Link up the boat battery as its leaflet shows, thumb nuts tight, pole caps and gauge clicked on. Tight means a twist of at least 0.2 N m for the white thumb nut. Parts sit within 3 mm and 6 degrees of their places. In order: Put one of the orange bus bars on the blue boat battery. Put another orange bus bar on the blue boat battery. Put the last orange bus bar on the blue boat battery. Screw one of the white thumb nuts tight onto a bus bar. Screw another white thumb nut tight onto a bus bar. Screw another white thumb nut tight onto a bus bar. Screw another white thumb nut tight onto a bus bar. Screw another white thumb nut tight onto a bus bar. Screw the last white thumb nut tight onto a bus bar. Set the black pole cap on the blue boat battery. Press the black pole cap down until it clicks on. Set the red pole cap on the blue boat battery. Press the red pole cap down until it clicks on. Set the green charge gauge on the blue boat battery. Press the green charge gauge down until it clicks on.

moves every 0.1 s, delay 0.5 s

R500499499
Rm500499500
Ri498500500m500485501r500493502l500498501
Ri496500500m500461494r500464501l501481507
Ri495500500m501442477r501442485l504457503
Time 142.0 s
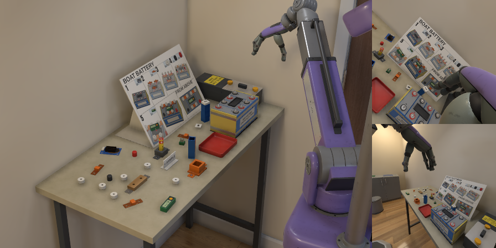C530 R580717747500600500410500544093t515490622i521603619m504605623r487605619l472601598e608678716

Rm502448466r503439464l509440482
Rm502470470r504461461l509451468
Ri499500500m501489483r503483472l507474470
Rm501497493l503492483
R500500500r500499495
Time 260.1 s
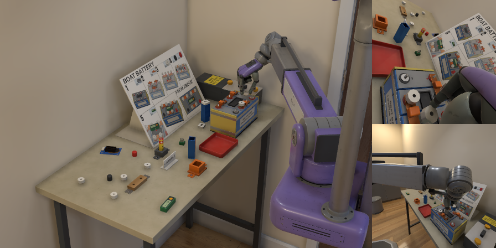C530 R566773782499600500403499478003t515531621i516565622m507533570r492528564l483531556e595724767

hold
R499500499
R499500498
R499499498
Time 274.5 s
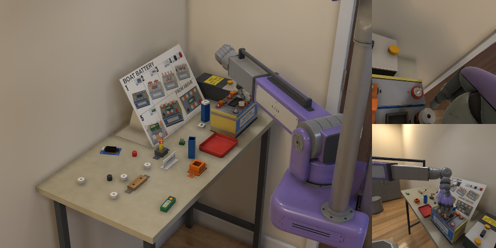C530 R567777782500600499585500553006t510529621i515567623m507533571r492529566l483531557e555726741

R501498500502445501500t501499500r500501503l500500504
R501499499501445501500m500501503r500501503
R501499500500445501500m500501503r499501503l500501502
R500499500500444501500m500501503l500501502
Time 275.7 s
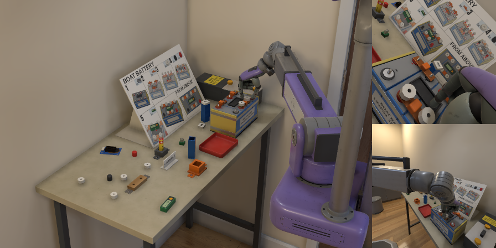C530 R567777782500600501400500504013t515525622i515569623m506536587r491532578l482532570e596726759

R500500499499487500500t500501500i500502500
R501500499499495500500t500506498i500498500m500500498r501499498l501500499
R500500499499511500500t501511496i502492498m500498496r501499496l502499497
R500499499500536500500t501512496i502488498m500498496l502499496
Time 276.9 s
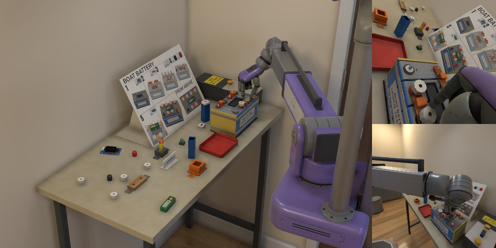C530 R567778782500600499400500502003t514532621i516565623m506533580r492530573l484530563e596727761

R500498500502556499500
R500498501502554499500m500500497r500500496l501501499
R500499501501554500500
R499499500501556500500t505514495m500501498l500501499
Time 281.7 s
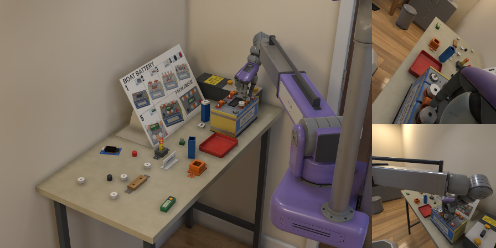C530 R567778782500600500429500430007t515530621i515568622m506536586r491531578l482532570e587727780

R500499499501560501500m501499496r500499496l501499496
R499498499502560500500t503511496m500499496r500499496l500499496
R499498500502558500500m500499496r500499496
R500498500502557500500m500499496r500499496l500500497
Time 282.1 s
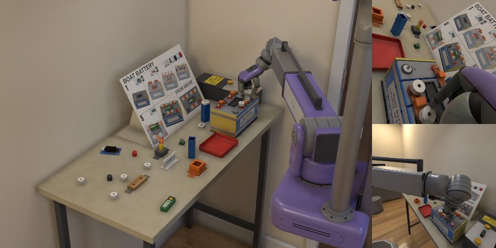C530 R567778782500600499400500505003t514531621i516565622m506534581r492530573l483531565e596727760

R500499500502556500500m500499496r500500496
R499499500502554500500
R499499500501555499500m500500497r500500497l501501499
R499499501501557499500
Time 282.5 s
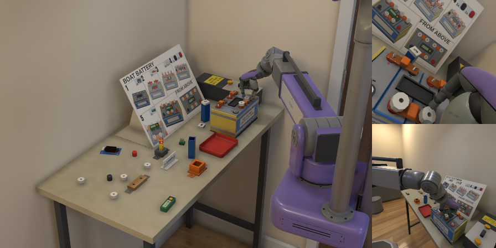C530 R567778782500600500441500581003t515531621i516565622m507533577r492529569l483530560e590727737

R499499501501558499500
R500499501500559499500m500500498r500500498
R500499501500559499500
R500499501500559499500
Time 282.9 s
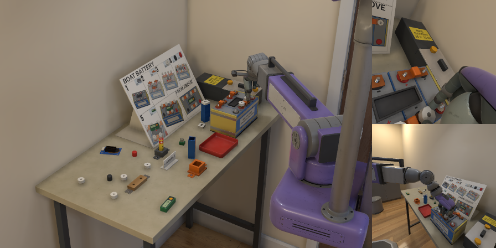C530 R567778782500600500519500598002t515531621i516565622m507532573r492529566l483531557e573727730

R500499501500559499500
R500500501499559500500
R500499501499548500500t502506498i500495499
R501498501499524499500t500501500i500499500r500500499
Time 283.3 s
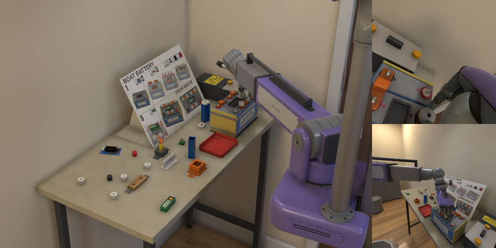C530 R567778782500600500587500549003t514531621i516565622m507532570r492528565l483531556e554727742

R501497500t500499500i501500500r500500501
Ri501499500r499500500
Rt501500500i500499500r500500499
Rr500500499
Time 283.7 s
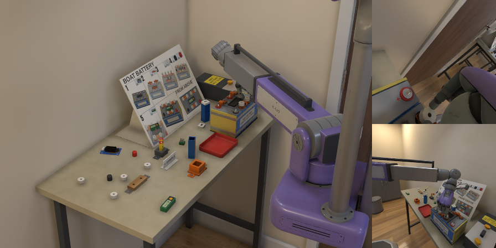C530 R566778782500600501595500470003t514531621i516565622m507532570r492528564l483531556e548727763

hold
R500499499500490500500
R500498499500467500500
R500497499500449500500
R500498498500443500500
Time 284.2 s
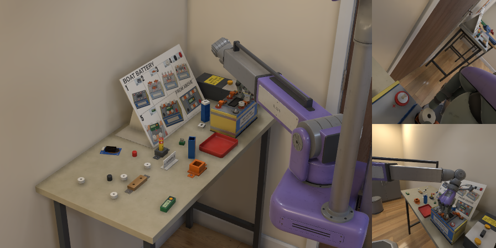C530 R567777782501600500593499464004t514530621i516566622m507532570r492528565l483531557e548727765

R500499498501442500500
R500499499501443500500t501497500i500502500m500501507r499501505l499500506
R501498499501442500500
R501498499502442501500m500501507r499501505
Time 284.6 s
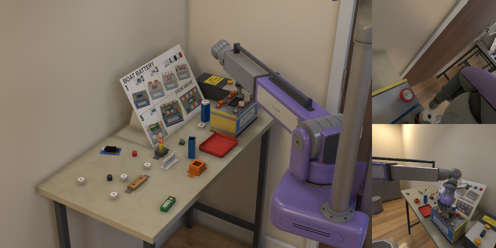C530 R567777782500600499600500506004t514530621i516565622m507532570r492528565l483531557e549726754

R501498499502442501500t500498501i499501500m499502506r500502505l500501507
R500499500501444501500i499502500m499502506r500502504
R500499500501445501500m499502505r500501503l500501504
R500499500501445501500t500499500m500501503r500501503l500501502
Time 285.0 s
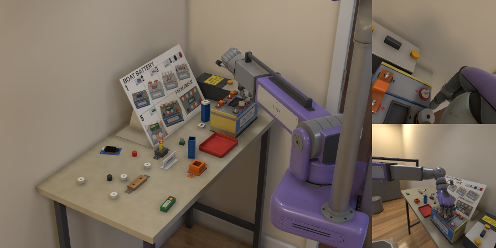C530 R567777782501600499561500579007t515528621i516567622m507533575r492529569l482531561e561726735

R501499500500445501500m500501503l500501502
R501499500500444502500m500501503r500500502
R500499500499444502500m500501503r500500502l500500503
R500499500499443501500l500500501
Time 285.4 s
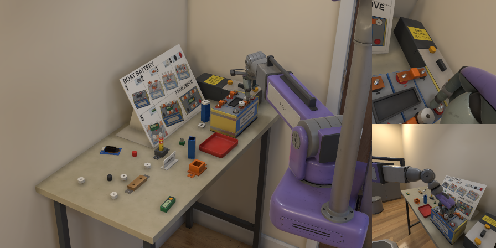C530 R566777782501600500480500598011t515526622i515569623m506535582r492531575l482532567e581726731

R500499500499442501500m500501502l500500501
R500499500499442501500l500500501
R500500500499442500500t500502500i500501500m500500501
R500501500499443500500t500504500i500498500
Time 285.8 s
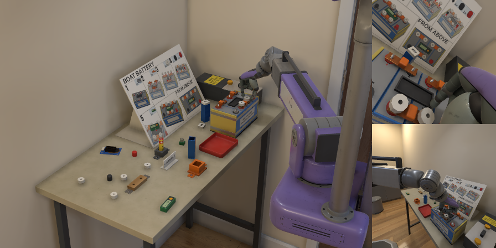C530 R567777782501600501414500552012t515525622i515569623m506536585r492531577l482533569e594726746

R499501500498448500500t500504500i500494500
R499500500498467500500t500504501i500493500
R499500499499484499500t500504500i500503500
R500500499500493499500t501500500i500501500
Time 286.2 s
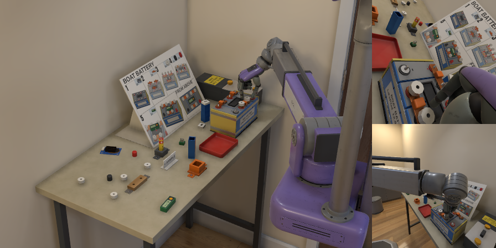C530 R567777782500600501405501469013t515526622i515569623m506537587r492532578l482532570e594726769

R501499499500504500500t501505498i501494499m500500498r500499498l501500500
R500499499499528500500t501509497i502488498m500498496r500499496l501499496
R500499499499549500500t501512496i502486497m500498496l502499496
R501499499500558501500m500498496r500499496l502499496
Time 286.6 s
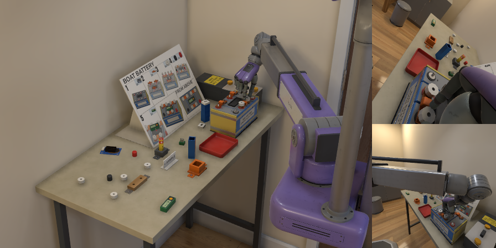C530 R566777782500600500434500425007t515530622i515567623m506536587r492532578l482532570e585727780

R501500499501559501500t502512496m500498496r500499496l502500496
R500500499501558501500m500498496r500499496l501499496
R500499499501559501500m500499496r500499496l501499496
R500499499501560500500t503512496m500499496r500499496l500499496
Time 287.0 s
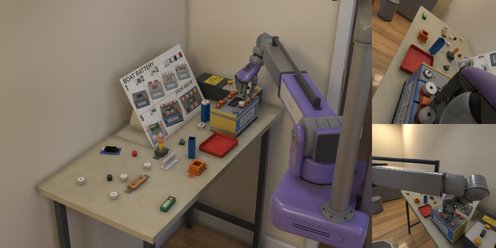C530 R567778782501600499411500454004t514531621i516565623m506535584r492531576l483531567e591727774

R499499499502558500500m500499496r500499496
R499499500502557500500m500499496r500499496l500500498
R499499500502556500500m500499496r500499496l500501498
R499499500502555500500
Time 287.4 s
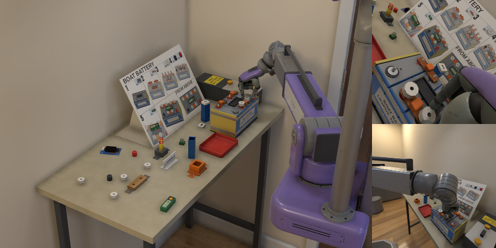C530 R567778782500600499408500538003t515531621i516565623m506533579r492530572l484530562e596727750

R499499500501555499500m500500497r500500496l500501499
R499499500501556499500
R499499500501558499500t507512496m500500497
R498500500500559499500t508510497i501492498m500501498
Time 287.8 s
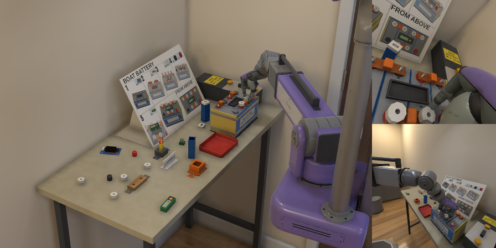C530 R567778782500600500468500595003t515531621i516565622m507532575r492528568l483530558e584727733

R498500500500559499500t506506499i500496500m500501501r499501499l501500502
R498500501500559499500m500501504r499501501l501500504
R499500502500559499500m500501505r499501502l500500505
R499501502499559499500t505506498m500500504r500501502l500500505
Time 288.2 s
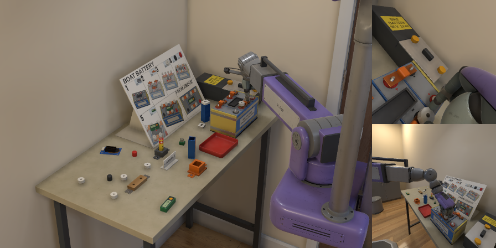C530 R567777782500600500549500587001t512532621i516564622m507532572r492528565l483531557e565727732

R500501502499557500500t504505498i500496499m500500502l500500502
R500499502499537500500t502502500i500499500m500500499r500500499l501500500
Rt500500501i500499500m500500498r500499498l501500498
R501498501t500499500i500501500
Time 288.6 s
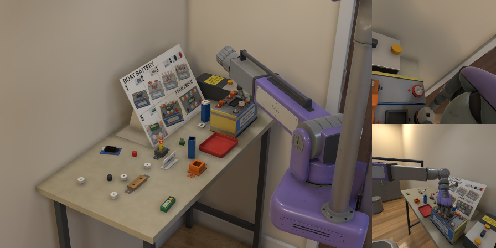C530 R567777782500600501598500518003t514531622i515565623m507533574r492529567l483531559e550727750

R500499500500500500500t500499500l500500499
Rt501499500i500501500
Rt501497500i500503500
Rt501495500i500504500
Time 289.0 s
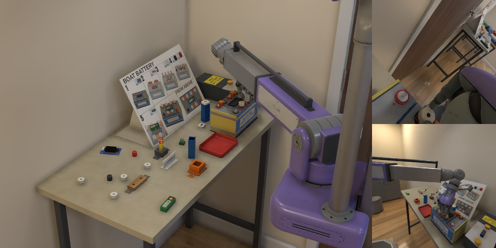C530 R566777782500600500593500464004t513531622i515566623m507533575r492529568l483531560e548727765

R501498499500487500500t501497500
R501497499500464500500i500501500m500500505r500500503l501500504
R500497499500449499500m500500506r499502505l500500505
R500497498501444499500m500501504r500501505l500500506
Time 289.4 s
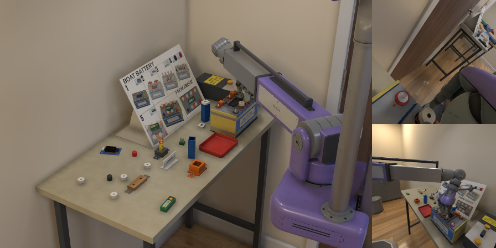C530 R566777782500600500593500464006t513529622i515567623m507533574r492529567l483531559e548727765

R500498498501442500500t501499500m500501503l500501507
R500499499501442500500m500501503r500501503l500501506
R501499500501442500500m500501503r499501503l500502505
R501498499501442500500m500501503r499501503l500501502
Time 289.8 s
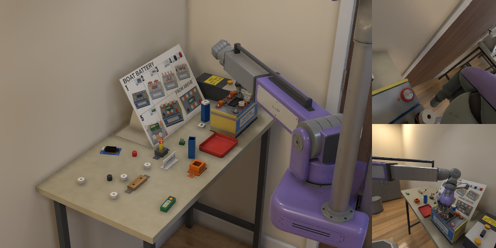C530 R567777782500600499600500508011t514526622i515570623m507533578r492529570l483531562e549726753

R501498499502443501500m500501503r500501503l500501502
R500499500501444501500m499501503l500501502
R500499500501445501500m499501503r500500501
R500498500501445501500m500501503
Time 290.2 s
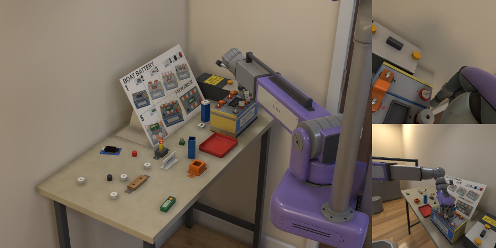C530 R567777782501600499558500581012t515525622i515570623m507534582r492531575l482531568e562726734

R501498500500445502500m500501502
R501499500499444502500
R501500500500443501500
R500499500500443501500
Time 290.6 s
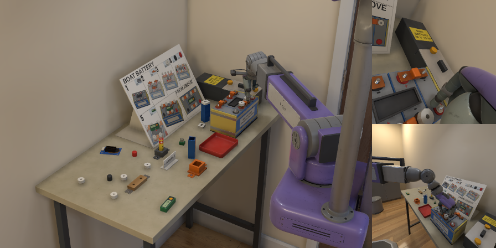C530 R566777782501600500478500598013t515525622i515570623m506535585r492532578l482532570e581726731

R500499500499442501500
R500499500498443501500
R500500500498442500500t500502500
R499501500499442499500t500504500i500496500
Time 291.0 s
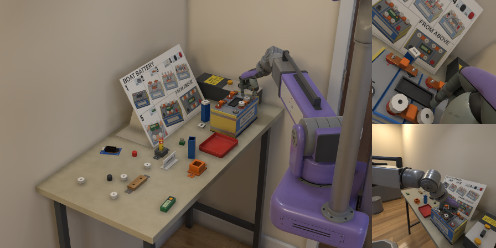C530 R567777782501600501413500549013t515525622i515570623m506536587r491531578l482533570e595726746

R499501499499449500500t500504500i500493499
R500500499499469500500t500504500i500497500
R500500499499486500500t500504500i500502500
R500500499499494500500
